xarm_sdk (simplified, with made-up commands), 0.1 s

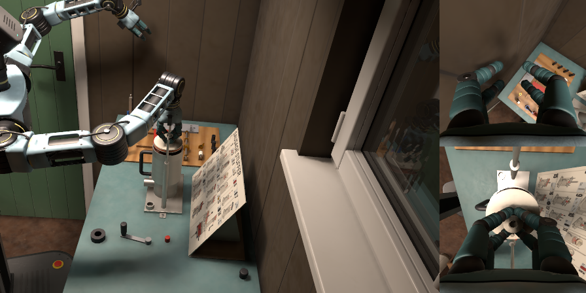R 570 -68 1051, 4 11 -99, 96 -26 1, 0, tips 20 -5 131, 19 9 132, -19 9 132, -19 -7 132. L 579 464 1227, 66 24 -71, 34 -94 0, 30, tips 19 23 131, 19 -23 131, -19 -23 131, -19 23 131. Base. Camera 233 -1234 1870, 35 75 -57, 93 -34 13
right.set_servo_cartesian([570.0, -68.5, 1050.6, 179.6, -6.4, 74.8])
right.set_gripper_position(0)
right.move_thumb(19.6, -5.3, 131.1)
right.move_index(18.6, 9.2, 131.7)
right.move_middle(-18.6, 8.6, 132.1)
right.move_ring(-18.6, -7.4, 132.0)
left.set_servo_cartesian([579.4, 464.3, 1226.5, 179.8, -44.9, 20.2])
left.set_gripper_position(226)
left.move_thumb(18.6, 23.0, 131.3)
left.move_index(18.6, -22.9, 131.1)
left.move_middle(-18.6, -22.9, 131.1)
left.move_ring(-18.6, 23.0, 131.1)
base.move(0.0, 0.0, 0.0)

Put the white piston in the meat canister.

right.set_servo_cartesian([570.5, -68.9, 1049.0, 179.3, -6.5, 75.1])
right.move_thumb(18.2, 4.6, 126.5)
right.move_index(18.6, -5.8, 124.6)
right.move_middle(-18.6, -8.7, 123.7)
right.move_ring(-18.6, 8.9, 124.1)
left.set_servo_cartesian([579.1, 464.8, 1226.5, 179.7, -44.9, 20.3])
left.set_gripper_position(227)
left.move_thumb(18.6, 23.2, 131.3)
left.move_index(18.6, -22.9, 131.5)
left.move_middle(-18.6, -22.9, 131.5)
left.move_ring(-18.6, 22.9, 131.5)
base.move(0.1, 0.0, 0.0)
